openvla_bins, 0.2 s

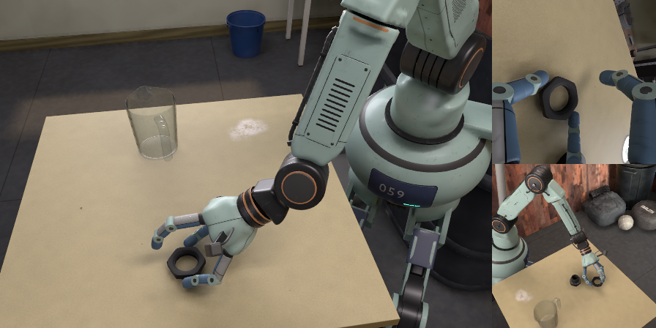R -109 151 764, -76 52 39, -39 -84 37, 76, tips 0 -46 147, 40 23 146, -40 23 147. Camera 1429, -1 -75 -67

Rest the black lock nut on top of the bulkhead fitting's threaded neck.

128 128 129 128 128 128 135 128 130 128 127 128 128 129 128 128
